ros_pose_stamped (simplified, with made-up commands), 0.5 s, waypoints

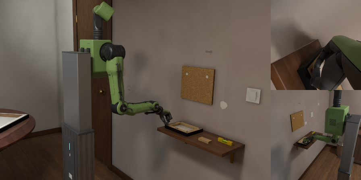R 522 -203 910, 31 -34 -89, 91 39 16, 0, tips 17 37 105, 19 53 107, 7 44 67, -10 42 59. Base. Camera -790 -1494 1517, 60 78 -19, 79 -61 2
pose: {position: {x: 0.5217, y: -0.2034, z: 0.9102}, orientation: {x: 0.549, y: 0.802, z: -0.056, w: 0.229}}
gripper: {position: 0.0000}
thumb: {thumb_x: 0.0174, thumb_y: 0.0372, thumb_z: 0.1050}
index: {index_x: 0.0190, index_y: 0.0533, index_z: 0.1069}
middle: {middle_x: 0.0068, middle_y: 0.0444, middle_z: 0.0667}
ring: {ring_x: -0.0100, ring_y: 0.0418, ring_z: 0.0591}
base: {forward: 0.0000, left: 0.0000, turn_left: 0.000}

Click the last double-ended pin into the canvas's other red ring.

pose: {position: {x: 0.5152, y: -0.2052, z: 0.8967}, orientation: {x: 0.549, y: 0.803, z: -0.060, w: 0.225}}
thumb: {thumb_x: 0.0185, thumb_y: 0.0403, thumb_z: 0.1047}
index: {index_x: 0.0201, index_y: 0.0481, index_z: 0.1053}
middle: {middle_x: 0.0068, middle_y: 0.0449, middle_z: 0.0654}
ring: {ring_x: -0.0100, ring_y: 0.0423, ring_z: 0.0576}
base: {forward: -0.0001, left: 0.0000, turn_left: 0.000}
